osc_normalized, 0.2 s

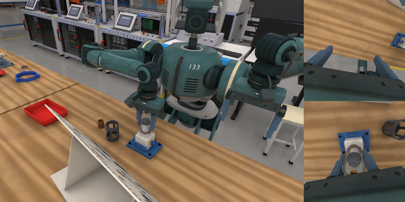R 378 9 110, 0 0 -100, 12 -99 0, 44. L 347 318 244, 0 0 -100, 0 -100 0, 110. Base. Camera 852 328 560, -72 -46 -52, -56 82 6

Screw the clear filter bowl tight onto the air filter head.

[0.000, 0.000, 0.000, 0.000, 0.001, -0.164, 0.38, 0.000, 0.000, 0.000, 0.000, 0.000, 0.000, -1.00, 0.000, 0.000, 0.000]
